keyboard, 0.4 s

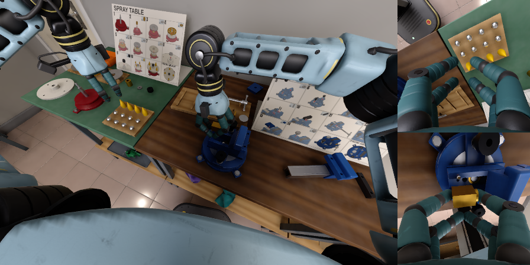R 50 335 231, 16 96 -21, 89 -23 -39, 26, tips 18 -22 130, 19 20 130, -19 7 126, -19 -7 126. L -277 275 335, 0 100 0, -66 0 75, 16, tips 19 17 131, 19 -16 131, -19 -16 131, -19 16 131. Base. Camera 456, 0 83 56, 100 0 0

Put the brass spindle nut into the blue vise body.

R> d3 f29 s4 x15
